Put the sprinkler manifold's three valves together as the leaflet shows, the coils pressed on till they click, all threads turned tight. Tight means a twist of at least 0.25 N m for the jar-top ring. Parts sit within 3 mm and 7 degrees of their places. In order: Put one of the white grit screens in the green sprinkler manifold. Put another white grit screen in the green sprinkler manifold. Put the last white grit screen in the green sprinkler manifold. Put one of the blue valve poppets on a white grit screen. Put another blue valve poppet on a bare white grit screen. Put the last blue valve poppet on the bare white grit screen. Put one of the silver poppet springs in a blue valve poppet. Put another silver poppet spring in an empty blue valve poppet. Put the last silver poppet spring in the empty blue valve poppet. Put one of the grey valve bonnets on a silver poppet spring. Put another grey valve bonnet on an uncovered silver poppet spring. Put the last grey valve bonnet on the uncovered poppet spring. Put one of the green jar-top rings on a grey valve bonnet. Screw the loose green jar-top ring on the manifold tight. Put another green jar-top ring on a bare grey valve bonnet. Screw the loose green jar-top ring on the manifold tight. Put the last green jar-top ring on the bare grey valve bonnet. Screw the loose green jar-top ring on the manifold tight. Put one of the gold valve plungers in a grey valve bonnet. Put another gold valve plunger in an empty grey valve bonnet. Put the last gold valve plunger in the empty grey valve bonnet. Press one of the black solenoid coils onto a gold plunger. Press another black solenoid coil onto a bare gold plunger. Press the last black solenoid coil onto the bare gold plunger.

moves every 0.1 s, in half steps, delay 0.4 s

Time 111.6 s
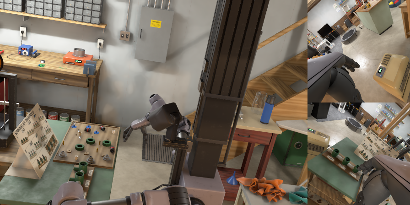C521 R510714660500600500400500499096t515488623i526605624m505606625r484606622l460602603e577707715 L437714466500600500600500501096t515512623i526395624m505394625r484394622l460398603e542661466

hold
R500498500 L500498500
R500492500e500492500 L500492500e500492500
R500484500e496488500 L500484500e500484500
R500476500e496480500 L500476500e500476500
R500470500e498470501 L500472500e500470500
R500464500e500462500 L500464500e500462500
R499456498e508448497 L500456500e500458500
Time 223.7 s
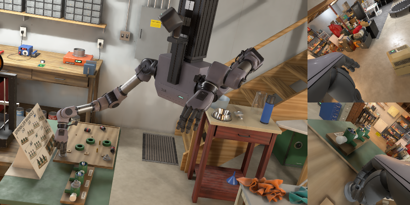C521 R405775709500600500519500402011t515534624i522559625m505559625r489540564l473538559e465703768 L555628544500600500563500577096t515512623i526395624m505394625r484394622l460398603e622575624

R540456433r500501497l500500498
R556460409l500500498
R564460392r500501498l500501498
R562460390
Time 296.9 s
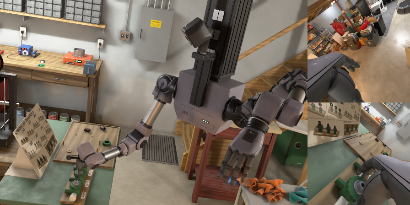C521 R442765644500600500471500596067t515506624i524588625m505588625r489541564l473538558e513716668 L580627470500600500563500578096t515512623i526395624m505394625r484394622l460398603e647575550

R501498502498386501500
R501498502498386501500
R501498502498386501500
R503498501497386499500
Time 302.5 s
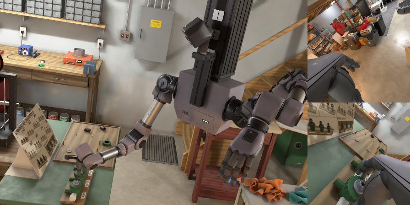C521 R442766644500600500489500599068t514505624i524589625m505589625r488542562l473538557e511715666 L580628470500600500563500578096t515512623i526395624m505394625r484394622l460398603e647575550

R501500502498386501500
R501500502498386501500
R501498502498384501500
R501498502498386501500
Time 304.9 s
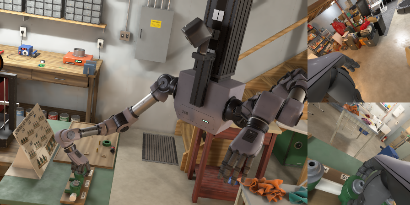C521 R442766644500600499598500478053t515512624i524581625m505580625r489540566l473538559e487702683 L580627470500600500563500578096t515512623i526395624m505394625r484394622l460398603e647575550

R500502500502578499500t503536491i499482497m500483495r500500497l500500497
R501502502500608500500r500500497
R501502502498614501500t504536490i498480497m500482495l500500498
R503502501498618501500t505536490r500500497l500500498
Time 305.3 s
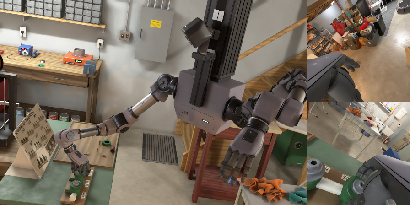C521 R442765645500600500598500478051t515513624i524580625m505579625r489540564l473538558e487702682 L580628470500600500563500578096t515512623i526395624m505394625r484394622l460398603e647575550

R503504501497620499500l500500498
R503504501497614499500t505535491i498481497r500501497l500501498
R503504501498608501500t505533491i499482497m500483496l500501498
R503504498498606501500t505531492i499483497m500484496r500501498l500501498
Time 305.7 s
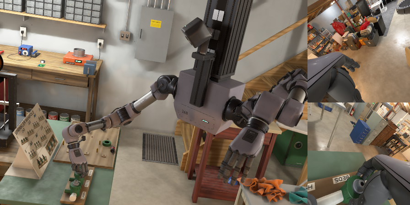C521 R442766645500600501557501418049t513515624i523580625m505579625r489540561l473538555e489700703 L580628470500600500563500578096t515512623i526395624m505394625r484394622l460398603e647575550

R503504498498606501500t505530493i499484498m500485497r500501498
R503504498498608501500t505529494i499485498m500486497l500501499
R503504498499612503500r500501499l500501499
R502504496501616502500t504528494m500487497
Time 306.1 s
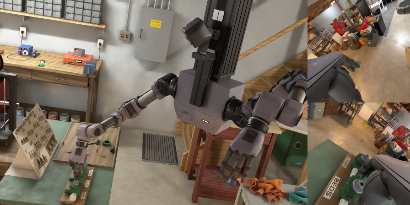C521 R442766645501600501491501400049t514515624i523580625m505579625r488541558l473538553e498697722 L580628470500600500563500578096t515512623i526395624m505394625r484394622l460398603e647575550

R502504496501618502500i499486498r500501500l500501499
R501504494501618502500
R501504494501618502500t505530494i499485498m500486497
R500502496502606499500t505531493m500486496
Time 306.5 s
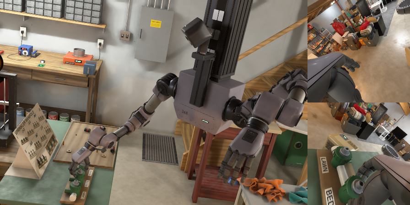C521 R442766645501600500425500434050t515514624i523579625m505578625r488542556l472539551e515707720 L580628470500600500563500578096t515512623i526395624m505394625r484394622l460398603e647575550

R500502496502574499500
R500502496503548501500
R500502496501536502500
R500502496500534500500
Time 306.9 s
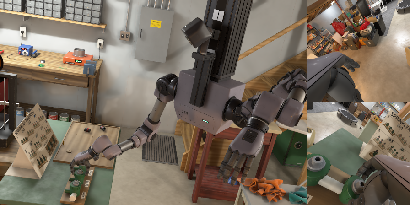C521 R442766645500600499402500521050t514514624i523579625m505578625r488543556l472540551e527718699 L580628470500600500563500578096t515512623i526395624m505394625r484394622l460398603e647575550

R500502496500532500500
R500502496500532500500
R500502496500532500500
R498502497500530500500
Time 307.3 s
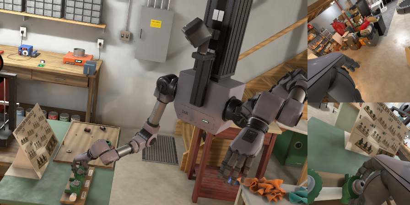C521 R442766645500600500414500551050t514514624i523579625m505578625r488543556l472540551e526720686 L580628470500600500563500578096t515512623i526395624m505394625r484394622l460398603e647575550

R498502497500522500500t508531493
R500502496502514499500
R500500500500496500500
hold
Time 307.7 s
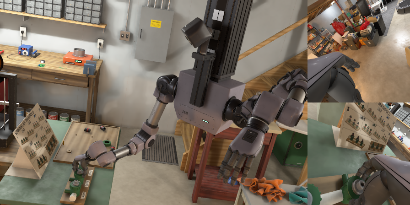C521 R442766645499600500429500570050t512514624i523579625m505579625r488543556l472540551e524720680 L580628470500600500563500578096t515512623i526395624m505394625r484394622l460398603e647575550

hold
hold
hold
R499502498500514500500
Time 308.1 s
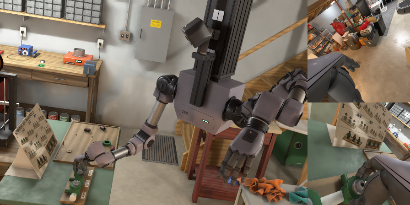C521 R442766645499600500432500573050t513514624i523579625m505578625r488543556l472540551e522719678 L580628470500600500563500578096t515512623i526395624m505394625r484394622l460398603e647575550

R499502498500522500500
R499502498500518500500t509531493i498484498
R499502498500510500500
hold
hold
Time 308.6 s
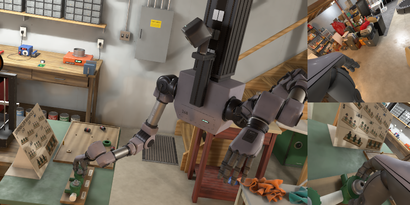C521 R442766645499600500433500575050t513514624i523579625m505578625r488543556l472540551e522719678 L580628470500600500563500578096t515512623i526395624m505394625r484394622l460398603e647575550

R500500500500494500500t509523496i499489498m500489498
R500500500500488500500t503508500i500496500m500496500
R499500498t499500500i500501500m500501500
R499500498500498500500t498500500
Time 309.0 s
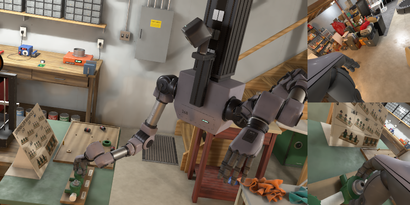C521 R442766645499600500439500579050t512514624i523579626m505579625r488543556l472540551e521719677 L580628470500600500563500578096t515512623i526395624m505394625r484394622l460398603e647575550

Rt499500500i500501500m500501500
Rt500499500m500501500
Rt500498500i500502500m500503500
Rt501493500i501507500m500507500r500499503l500499502
